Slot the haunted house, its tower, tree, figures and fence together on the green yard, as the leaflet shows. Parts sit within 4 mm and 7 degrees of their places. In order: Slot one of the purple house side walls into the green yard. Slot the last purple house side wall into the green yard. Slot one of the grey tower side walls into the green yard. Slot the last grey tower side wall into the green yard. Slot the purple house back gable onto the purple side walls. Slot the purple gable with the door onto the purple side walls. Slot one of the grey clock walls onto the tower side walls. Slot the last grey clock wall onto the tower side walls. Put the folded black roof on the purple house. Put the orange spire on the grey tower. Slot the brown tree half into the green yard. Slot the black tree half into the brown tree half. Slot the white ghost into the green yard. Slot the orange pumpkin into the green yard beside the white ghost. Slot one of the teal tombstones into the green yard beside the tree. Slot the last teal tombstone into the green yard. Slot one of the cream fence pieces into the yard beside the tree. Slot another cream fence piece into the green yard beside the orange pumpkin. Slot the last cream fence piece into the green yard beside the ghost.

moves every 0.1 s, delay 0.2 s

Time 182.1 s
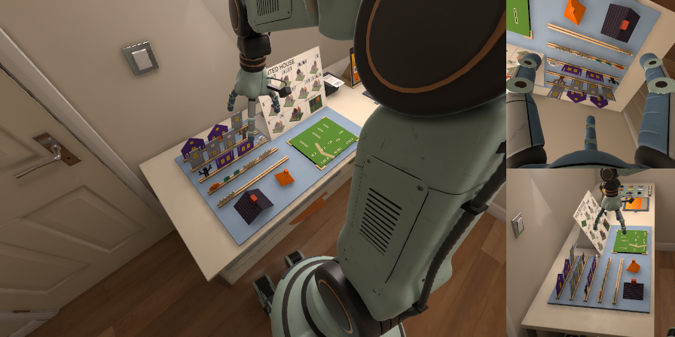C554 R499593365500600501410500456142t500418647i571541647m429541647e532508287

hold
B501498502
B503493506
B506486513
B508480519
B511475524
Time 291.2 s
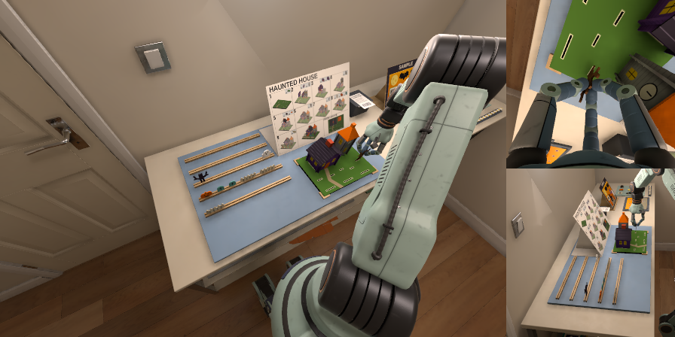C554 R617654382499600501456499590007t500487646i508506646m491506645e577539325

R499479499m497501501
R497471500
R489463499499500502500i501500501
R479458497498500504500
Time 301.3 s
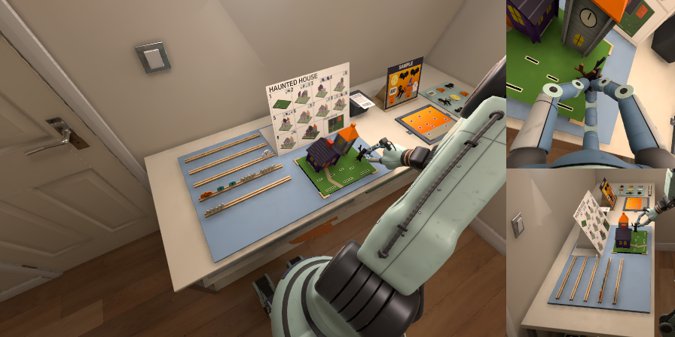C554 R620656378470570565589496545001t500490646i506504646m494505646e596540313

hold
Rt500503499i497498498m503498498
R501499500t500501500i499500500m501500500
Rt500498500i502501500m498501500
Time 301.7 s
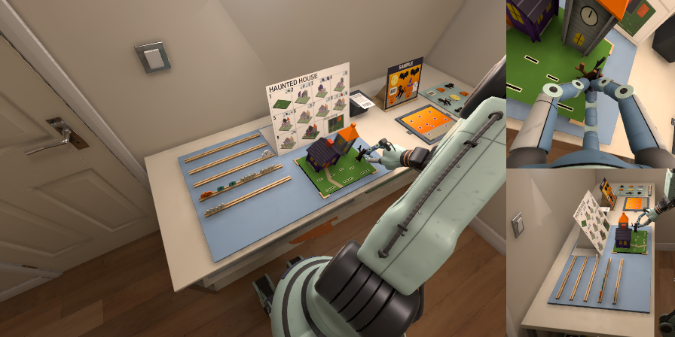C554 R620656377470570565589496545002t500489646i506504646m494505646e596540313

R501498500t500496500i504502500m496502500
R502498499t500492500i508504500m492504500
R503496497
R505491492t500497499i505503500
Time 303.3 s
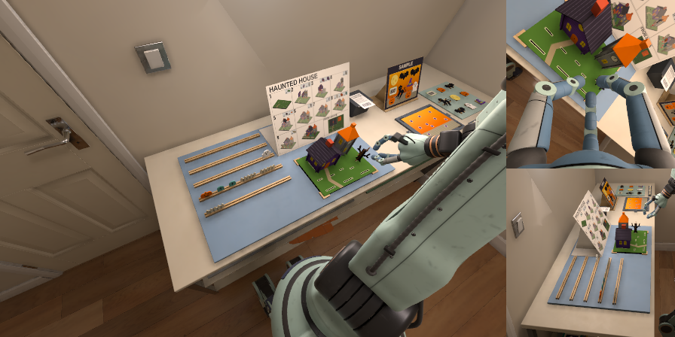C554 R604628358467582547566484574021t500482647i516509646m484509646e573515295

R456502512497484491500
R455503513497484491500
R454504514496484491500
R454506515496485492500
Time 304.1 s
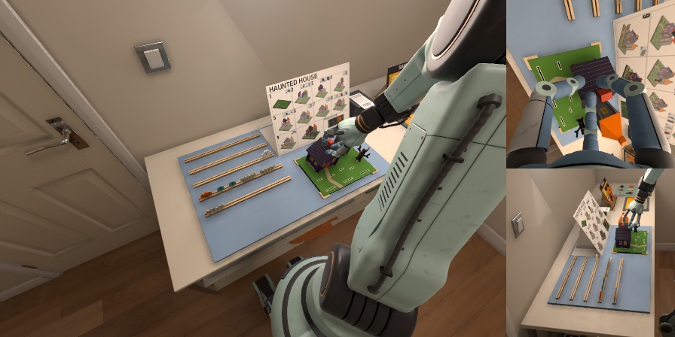C554 R565632370475594523519482596021t500482647i516509646m484509646e552513299

R453510516496484491500
R454510516497485491500
R454511516497485491500
R454512516497485491500
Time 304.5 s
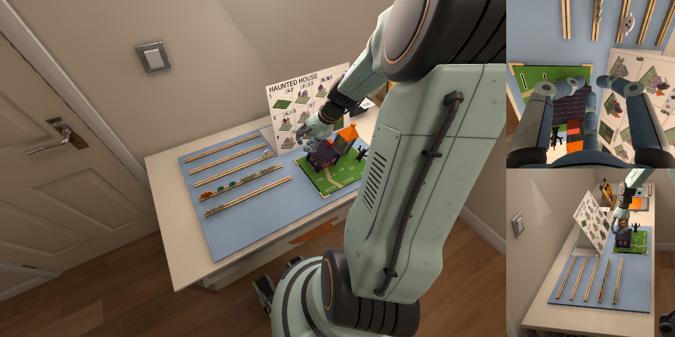C554 R545636377484598513494486599021t500482647i516509646m484509646e544516305

R454514516497485492500
R454517517497484492500
R457520516497485492500
R465524513498488493500
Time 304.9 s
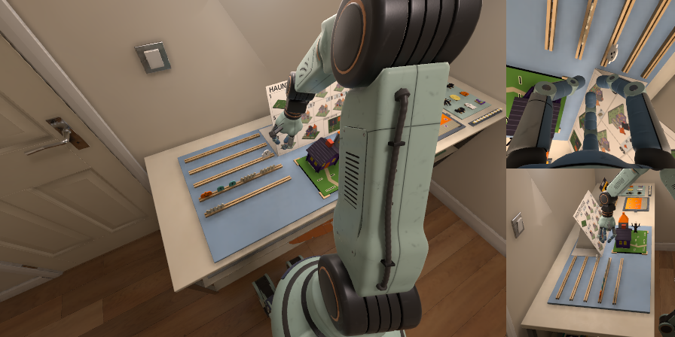C554 R525642385495600505469494595021t500482647i516509646m484509646e534523315

R476525509499492495500
R488521504499496498500
R497514501
R501507500
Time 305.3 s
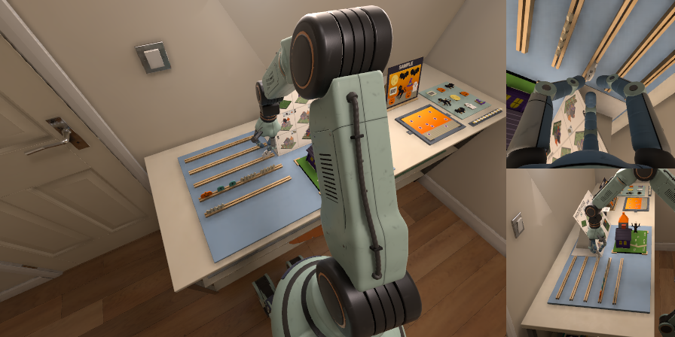C554 R514652389503600502457500590021t500482647i516509646m484509646e526532323

hold
R500500500
hold
R500501501t500505500i496498500m504497500
R500508502499500499500
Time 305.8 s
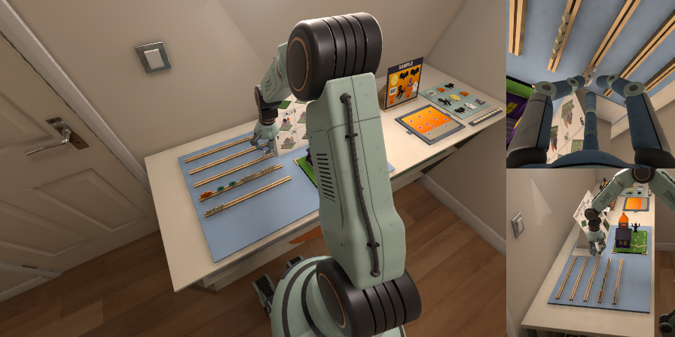C554 R514654389503600502457499590021t500482647i516509646m484509646e526533324

R501514503498500499500t500505500i496498500m504497500
R501514503t500505500i496498500m504498500
R501510502t500505500i496498500m504498500
R500506500t500505500i496497500m505498500
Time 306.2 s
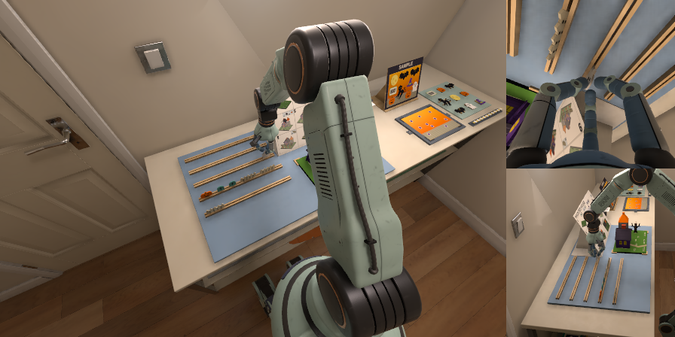C554 R514659390504600500457501590010t500488647i512507646m489506647e526537327

R500502499t500500499i496497500m505497500
Rt500499499i500499500m505496500
R500499500t500504499i498498499m502498499
R500493500t500509497i495497496m504496496
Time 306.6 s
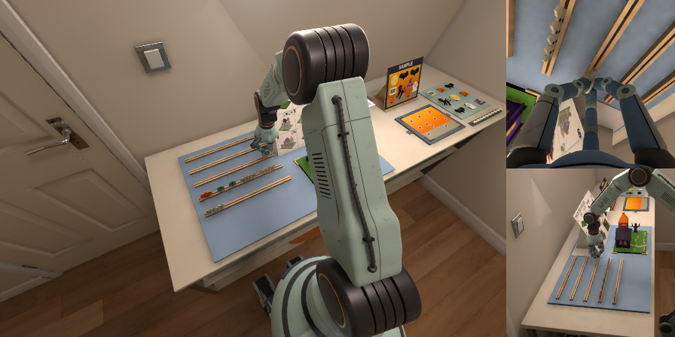C554 R514660390504600500457501590005t500488647i508505647m493505648e525537327

R501486500t500511495i490494494m509494493
R507475496t500511495i489493493m511492492
R514466490501500500500m510492493
R525466482502500501500i491493494
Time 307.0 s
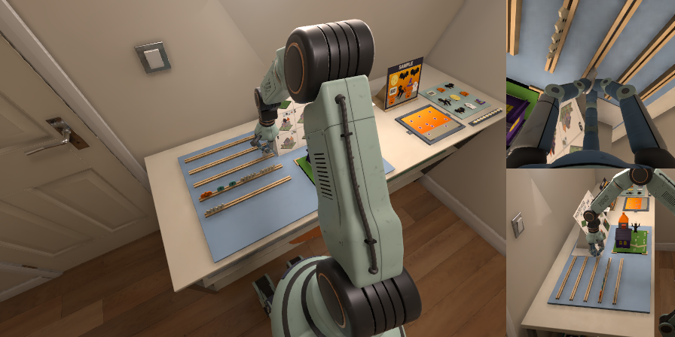C554 R515654389504600500457501590001t500491647i507505646m494505646e527534324

R533472477502500501500
R539478474502500501500
R541483473502500501500
R542486471502500501500
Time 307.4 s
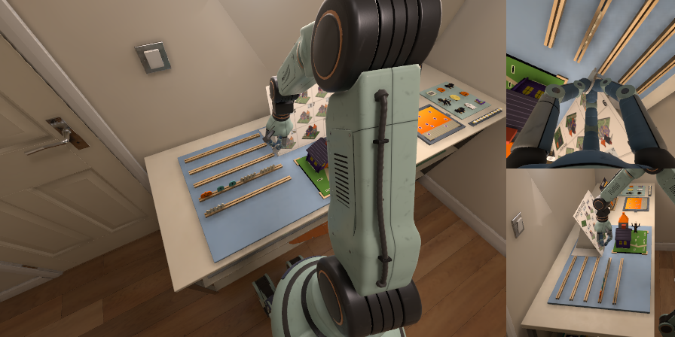C554 R528641380502600504457497590001t500491647i507505646m494505646e534521312

R542489471503500501500
R542491471503500501500
R543494472503500501500
R543499473502500501500
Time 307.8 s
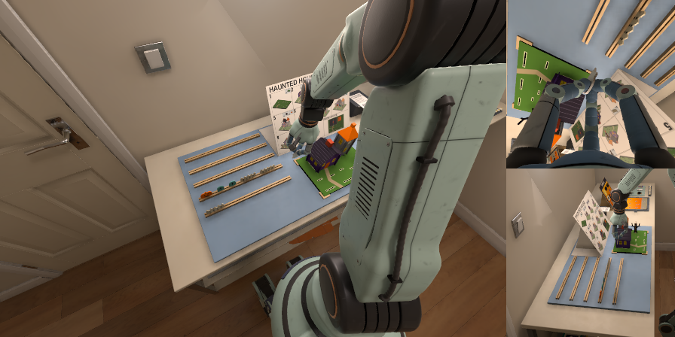C554 R547636367500600509457492590001t500491647i507505646m494505646e541512299

R542505473502500501500
R537518478503500501500
R530530485
R519535494501500500500
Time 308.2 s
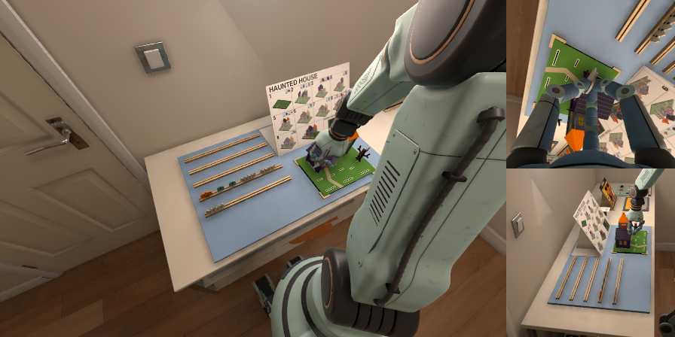C554 R565639356497599514457487589001t500491647i507505646m494505646e546510295

R507533502
R501525503
R499515501
R500506500
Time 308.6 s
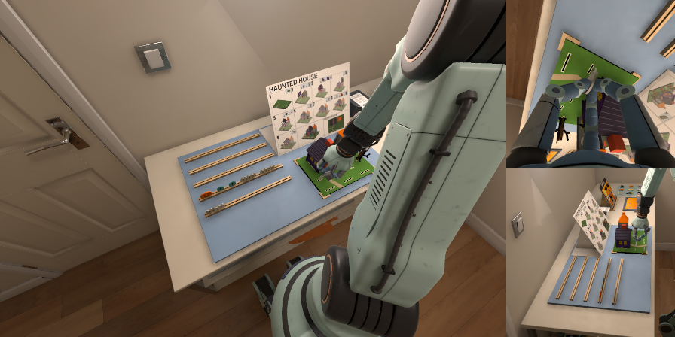C554 R570652355497599514457486589001t500491647i507505646m494505646e551516305

R500502499
hold
hold
R501505504500500502500
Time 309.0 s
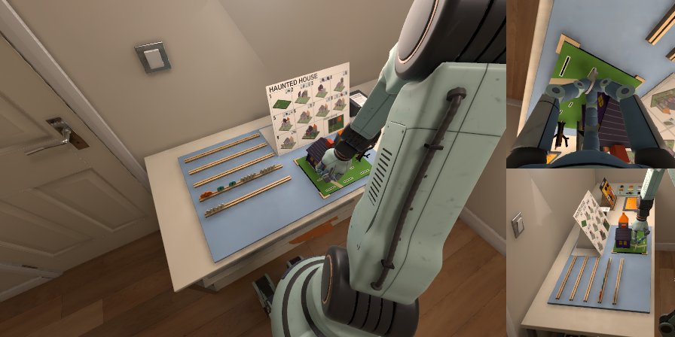C554 R570654355498599514457486589001t500491647i507505646m494505646e552517306

R503510506501499503500
R503509505
R501505502500500501500
R500505500
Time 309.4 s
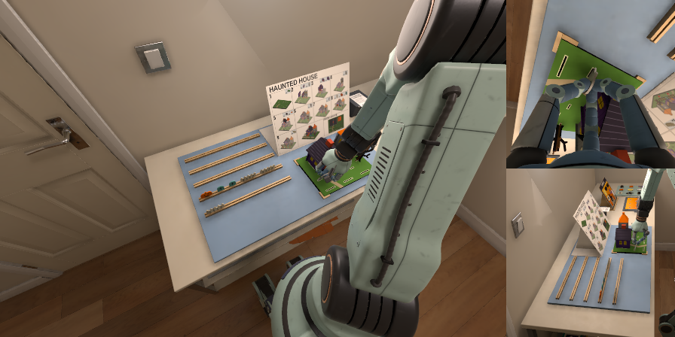C554 R571657356495599515457484589001t500491647i507505646m494505646e554519309

R500506499
R499504501503500502500
R498501502506500503500
R498499502507500503500
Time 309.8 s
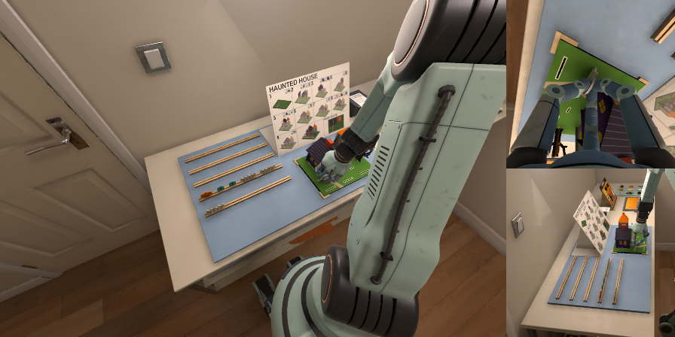C554 R570659356493598516457482589001t500491647i507505646m494505646e555520311

R499499503507499504500
R499500503507499504500
R499501503508500503500
R499501503508500503500
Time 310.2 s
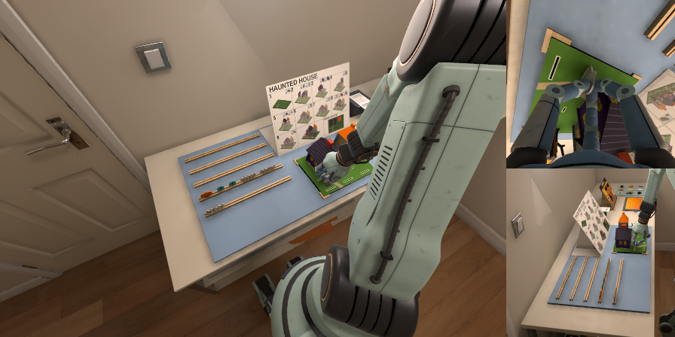C554 R570659357488596526458472586001t500491647i506506646m494505646e557520310

R499501503507500503500
R500501503
R500501502502500501500
hold
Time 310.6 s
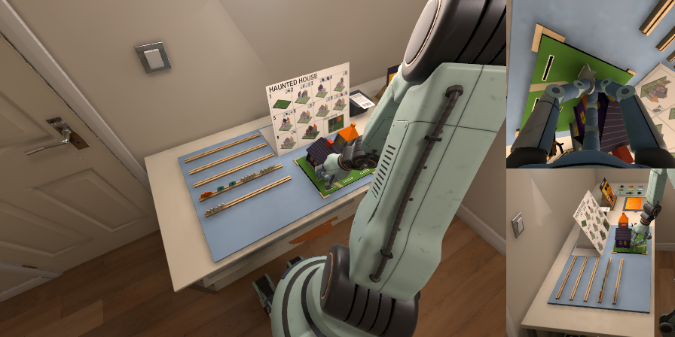C554 R569659358485593534459463583002t500491647i506507646m494506647e558520311

hold
R500499501m509492493
Rt500505496i495494496m505494495
R501499502t500497499i503499499m496499499
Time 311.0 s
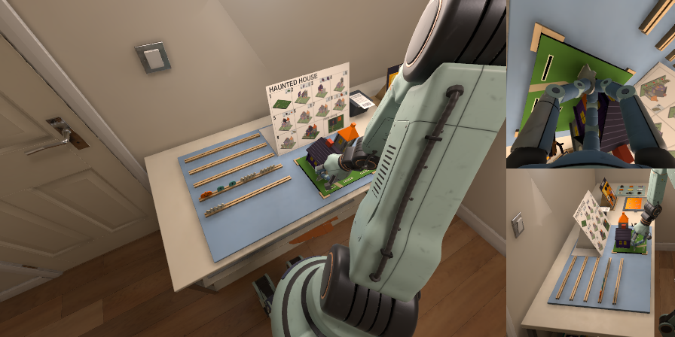C554 R570659358485593534459462583002t500491647i506507646m494506647e559520311

R501499503t500491500i509502501m491502500
R501497502t500492500i510503501m490503500
R501494500t500493500i508503501m492503501
R501490498t500498500i503502500m496502500
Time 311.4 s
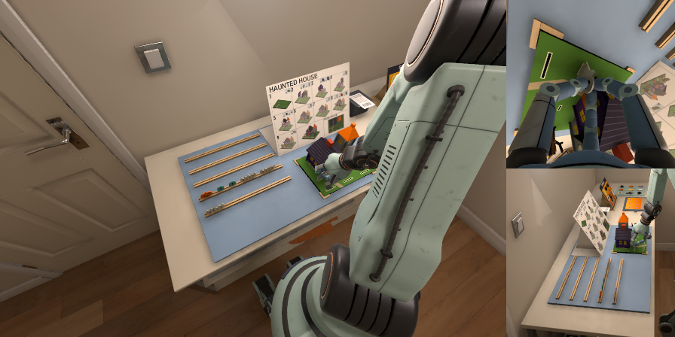C554 R570659359485593535459462583016t500483647i513508646m487507646e559520310

R501487495m499501500
R498482492
R492477490499500500500
R477476488497500499500
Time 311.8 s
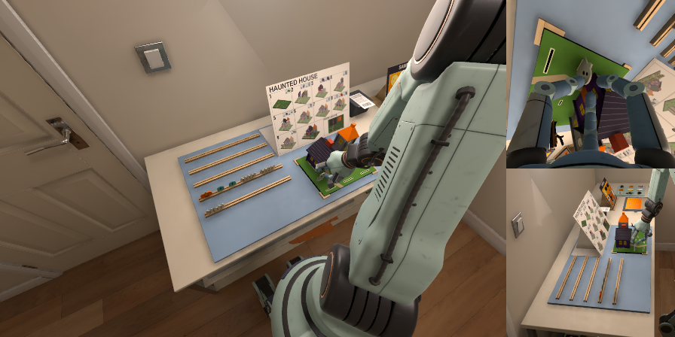C554 R570653357485592535459462583022t500481647i516510646m484509646e556516305

R461479485495500498500
R451486487495500498500
R447492489495500498500
R445497490495500498500
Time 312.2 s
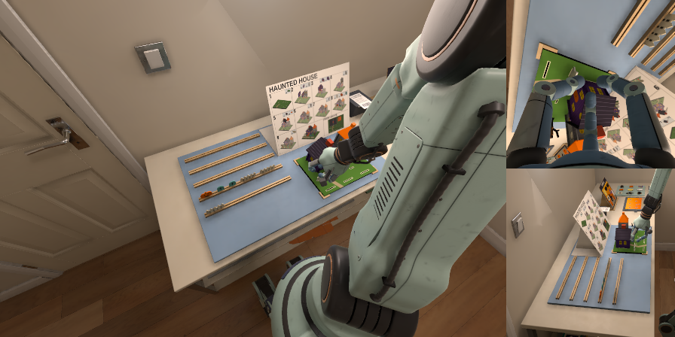C554 R555644352487594530458467585022t500481647i516510646m484509646e546509292

R446500492495500499500
R446502493495500499500
R447503493494500498500
R446503494494501498500
